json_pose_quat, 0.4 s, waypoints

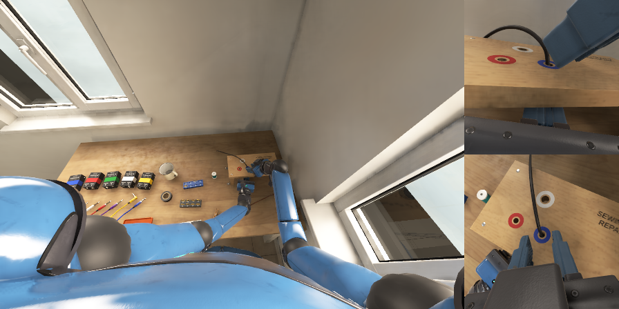R 578 -16 905, 39 51 -76, 80 -60 0, 30. L 590 1 841, 100 2 0, 2 -100 1, 4. Base. Camera 103 12 1652, 59 10 -80, 16 -99 0
{"right": {"position": [0.578, -0.016, 0.905], "rotation": [0.153, -0.841, -0.418, -0.307], "gripper": 0.030}, "left": {"position": [0.590, 0.001, 0.841], "rotation": [0.006, -0.708, -0.009, -0.706], "gripper": 0.004}, "base": [0.000, 0.000, 0.000]}

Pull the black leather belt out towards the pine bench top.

{"right": {"position": [0.547, -0.050, 0.944]}, "left": {"position": [0.578, 0.001, 0.825], "rotation": [0.007, -0.726, -0.008, -0.688], "gripper": 0.000}}
